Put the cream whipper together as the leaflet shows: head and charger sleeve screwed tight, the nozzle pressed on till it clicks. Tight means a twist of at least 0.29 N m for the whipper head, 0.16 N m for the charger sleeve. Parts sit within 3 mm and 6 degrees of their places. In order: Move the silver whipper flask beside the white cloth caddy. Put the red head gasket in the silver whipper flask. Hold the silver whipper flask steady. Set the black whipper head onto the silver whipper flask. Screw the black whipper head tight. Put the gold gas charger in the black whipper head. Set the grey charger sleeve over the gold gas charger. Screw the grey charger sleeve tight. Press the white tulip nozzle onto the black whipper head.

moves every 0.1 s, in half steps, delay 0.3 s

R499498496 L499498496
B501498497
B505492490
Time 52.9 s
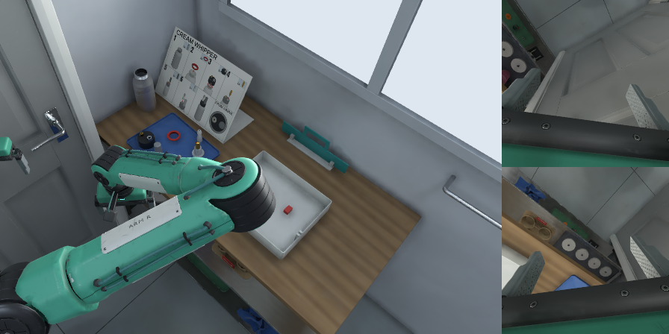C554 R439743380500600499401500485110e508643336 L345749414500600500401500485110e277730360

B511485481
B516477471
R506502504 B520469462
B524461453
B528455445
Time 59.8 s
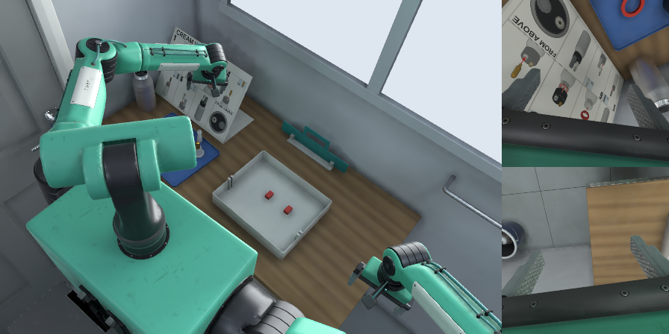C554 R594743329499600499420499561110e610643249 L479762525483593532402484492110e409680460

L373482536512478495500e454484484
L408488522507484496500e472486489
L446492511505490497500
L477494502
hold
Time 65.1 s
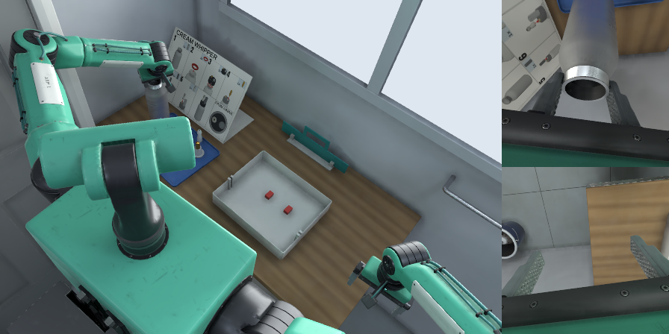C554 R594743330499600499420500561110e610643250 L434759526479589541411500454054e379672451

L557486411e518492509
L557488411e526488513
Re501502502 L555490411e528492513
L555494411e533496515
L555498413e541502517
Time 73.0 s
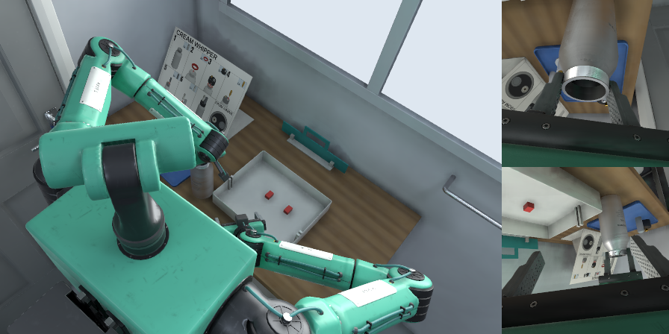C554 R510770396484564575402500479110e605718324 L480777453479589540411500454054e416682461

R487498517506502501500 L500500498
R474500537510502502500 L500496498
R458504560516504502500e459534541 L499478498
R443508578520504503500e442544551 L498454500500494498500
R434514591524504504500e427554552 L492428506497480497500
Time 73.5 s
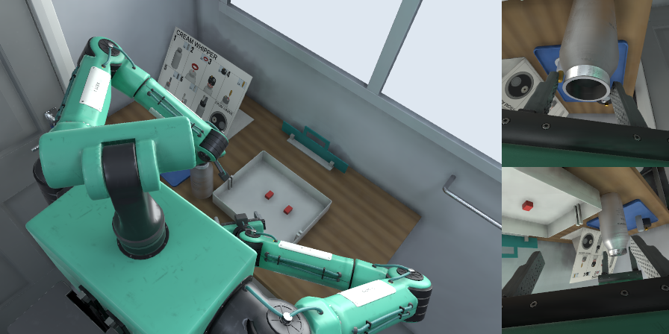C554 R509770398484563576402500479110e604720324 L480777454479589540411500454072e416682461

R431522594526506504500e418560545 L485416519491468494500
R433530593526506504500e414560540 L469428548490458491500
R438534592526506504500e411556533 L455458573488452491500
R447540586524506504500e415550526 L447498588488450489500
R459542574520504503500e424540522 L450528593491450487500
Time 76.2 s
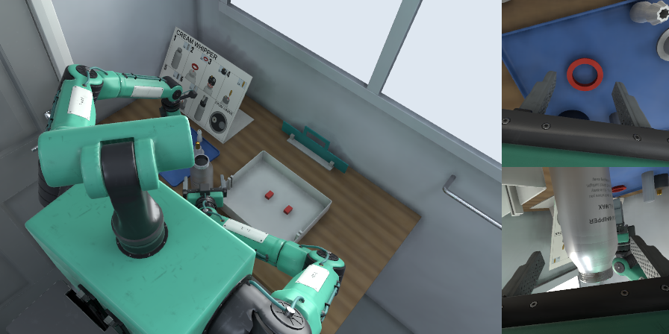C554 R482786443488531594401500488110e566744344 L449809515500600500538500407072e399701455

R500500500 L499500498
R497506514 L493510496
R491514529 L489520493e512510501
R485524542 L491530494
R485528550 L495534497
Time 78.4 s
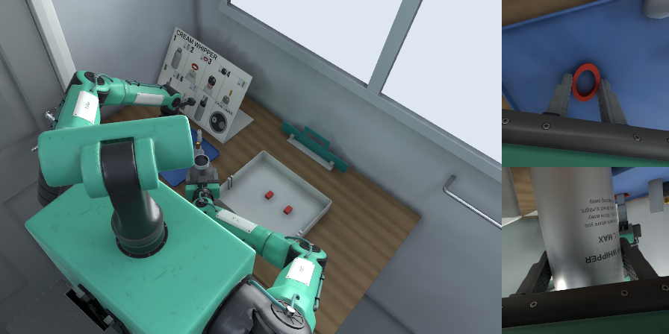C554 R478794455488531594401500488079e555745350 L448818514500600500538500407033e403705454

L508426484500516500500
R499498496 L517410467500524500500
L528402447500532500500e457442499
L537404429500536500500e461444498
L543410418498538500500
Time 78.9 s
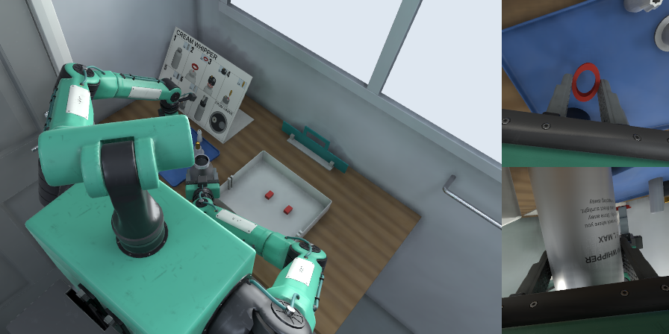C554 R479794456488531594401500488079e555745349 L448806512500600500530500405033e397699455

L545418412498538500500
L548424409500538502500
L551430405500538502500
L552434402498538500500e501476502
L553438398498538500500
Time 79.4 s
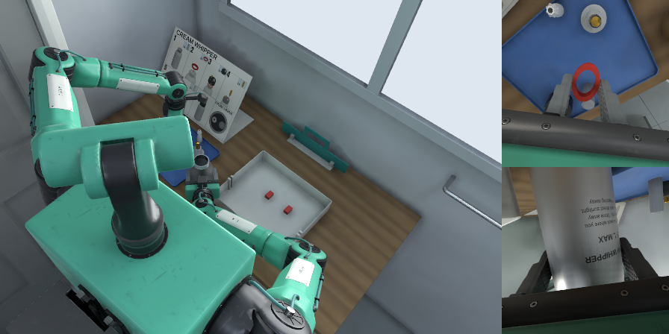C554 R478794456488531594401500488079e555746349 L458784492500600501498501400033e385686453

L553444396498538500500
L553454396498538501500
L552464400498536500500e533488515
L544482416500530500500e535492515
Re499496504 L529502441500520500500
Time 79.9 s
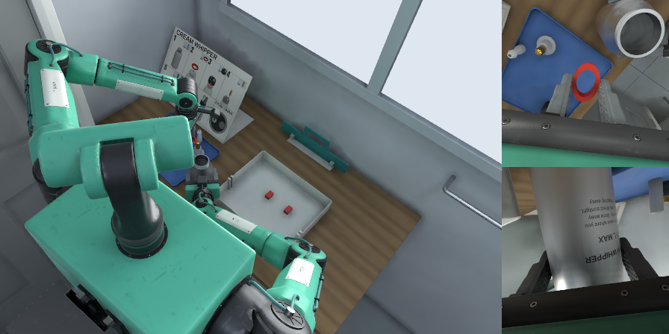C554 R478794456488531594401500488079e555745349 L471768467500600500464500407033e384680453

L515512467498512501500
L506508485498506500500
hold
hold
hold
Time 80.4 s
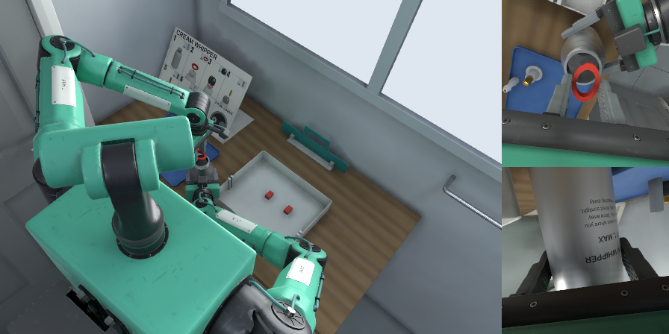C554 R478794456488531594401500488079e555745350 L479766451500600500446500416033e391679456

L506506500
L512516503
L510522501
L504524499
L499520496
L499512496
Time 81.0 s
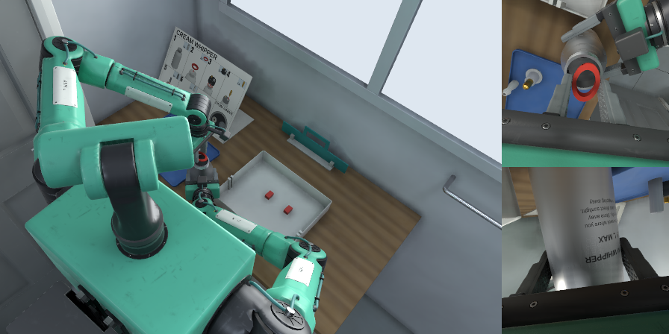C554 R478794456488531594401500488079e555745350 L480768451500600500446500416033e393680457

hold
L500500498
hold
hold
L501498496502500500540
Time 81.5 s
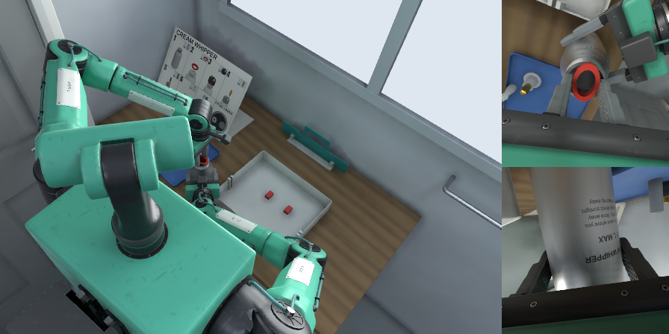C554 R478794456488531594401500488079e555745350 L480773451500600500446500416033e394682457

L501498496502500500540
L501498496500500500540
L499498498500500500522
hold
hold
L501496496
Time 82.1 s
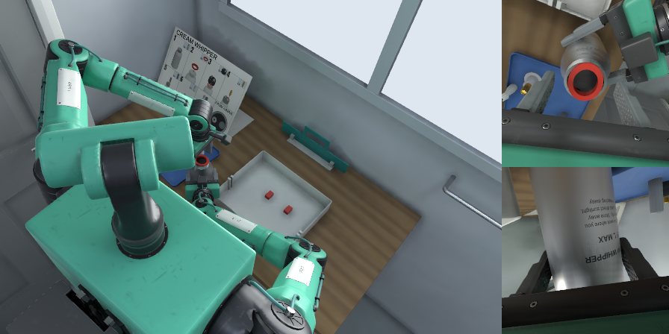C554 R478794456488531594401500488079e555745350 L481773451500600500446500416076e395682457

L501486496
L496478501500498500500
L474484520500496500500
L448496543500492500500
L427508562500490500500
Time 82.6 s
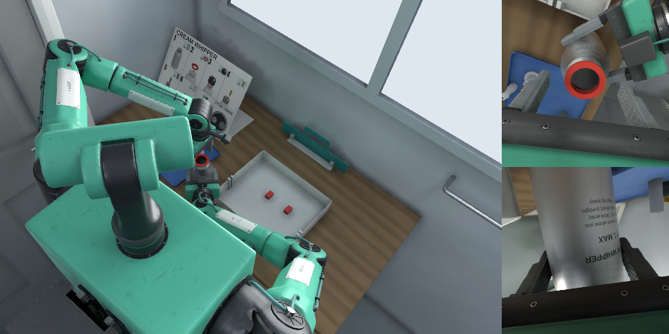C554 R478794456488531594401500488079e555745350 L480772451500600500446500416087e394682457

L416518572500488500500
L413526575500486500500e445502474
L414530573500486500500e454500476
L414532573502486500500e466500481
L414536571501486502500
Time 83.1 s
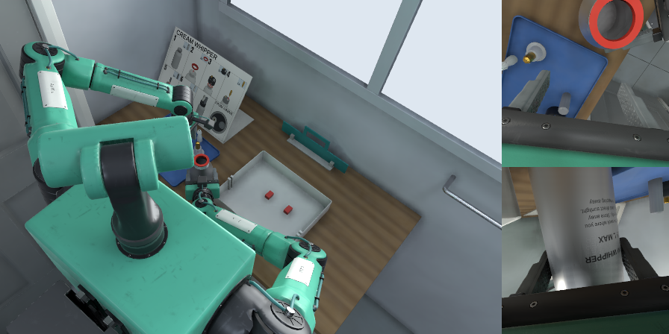C554 R478794456488531594401500488079e555745350 L464773466500600500453500412087e381681452

L416538572502486500500
L416540572500486500500
L418544570500486500500
L421550567502486500500
L429556561502488500500e516518508
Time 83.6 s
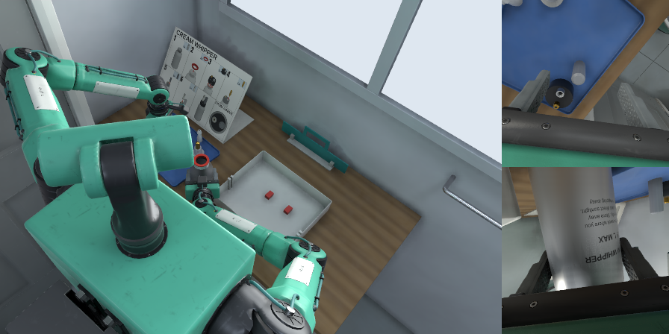C554 R478794456488531594401500488079e555745350 L442783486500600500465500406087e371682447

L438558550502490500500
L461550533502492500500
L480540515502494500500
L493520504
hold
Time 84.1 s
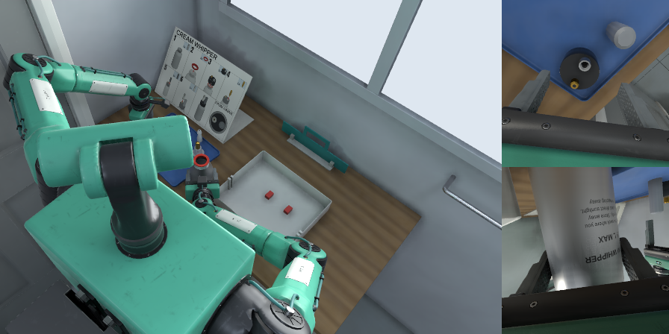C554 R478794455488531594401500488079e555745350 L423798503500600500476500403087e372687447

hold
hold
L501512496
L501530496
L501544496
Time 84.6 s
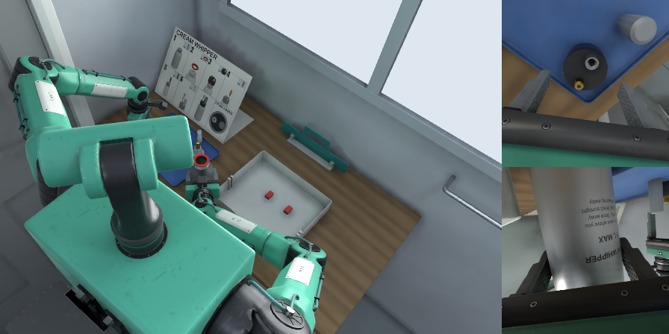C554 R478794455488531594401500488079e555745350 L422802505500600500477500403087e374689448

L503546497
L501536496
L501524496
L500510498
hold
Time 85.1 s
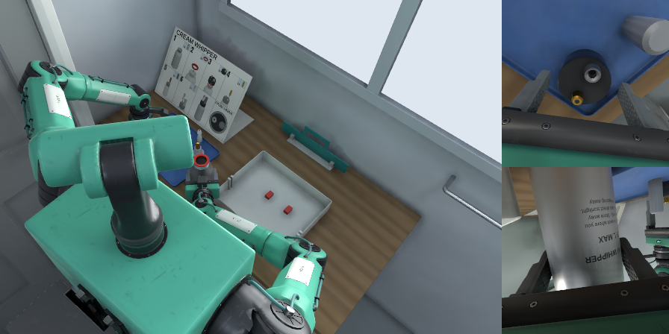C554 R478794455488531594401500488079e555745350 L422811504500600500477500403087e378694449

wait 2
L500496498500500500460
L500496498500500500460
L500498498500500500460
L501498496500500500460
L501498496500500500490
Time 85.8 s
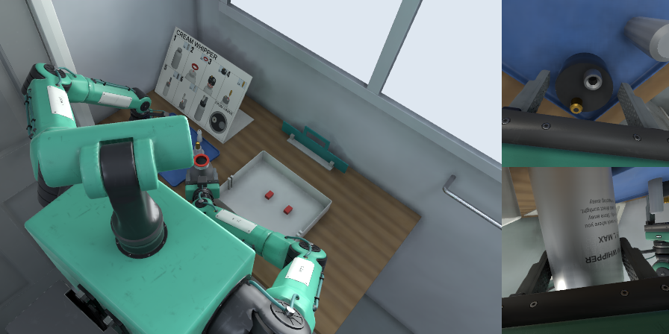C554 R478794455488531594401500488079e555745350 L422815504500600500477500403087e380696449

L500498498500500500490
L500488498500500500490
L500472498e499484504
L503444495
L507414489500504500500
L520398476500508500500
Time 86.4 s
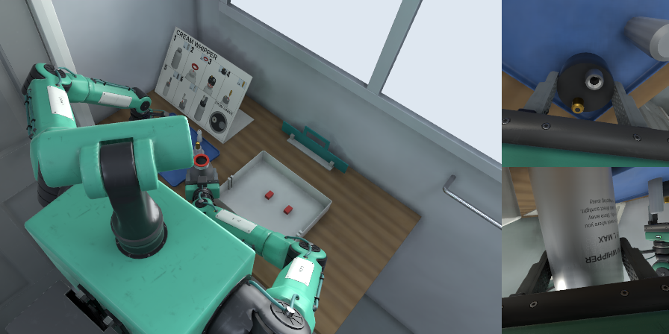C554 R478794455488531594401500488079e555745350 L422814504500600500477500403066e380696449

L541396461500512500500
L561402445500512500500
L572412434498514501500
L578422427498514501500e500476502
L583430424500514500500e512480509
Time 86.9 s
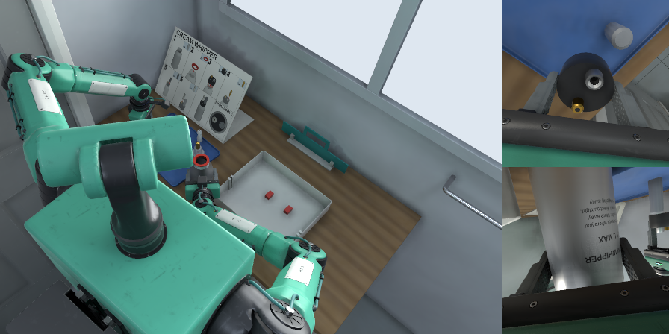C554 R478794456488531594401500488079e555745350 L426793500500600501472501404066e371685446

L586436423500514500500
L586442421498514500500
L589446417498514500500
L591450418500514500500e545488528
L591456418500514500500
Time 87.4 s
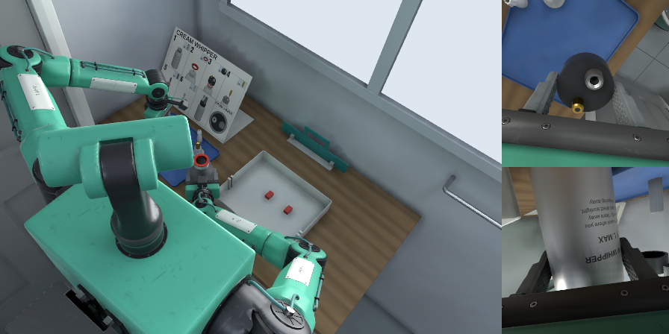C554 R478794456488531594401500488079e555745350 L446774482500600501461501408066e369679446

L586462421498514500500
L573474432498510500500
L552490449500508500500
L531500469
L512500485
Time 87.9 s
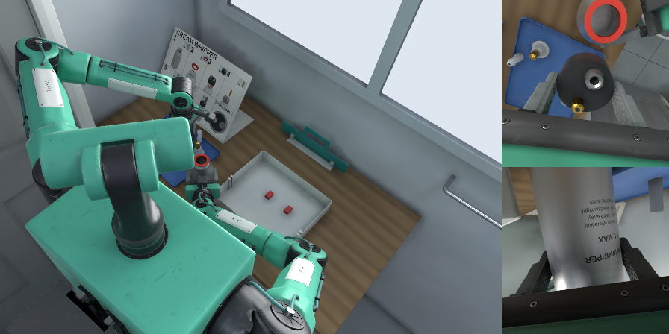C554 R478794456488531594401500488079e555746350 L469762461500600500449500414066e381677452

L503498495
hold
hold
hold
L506504493493500488500
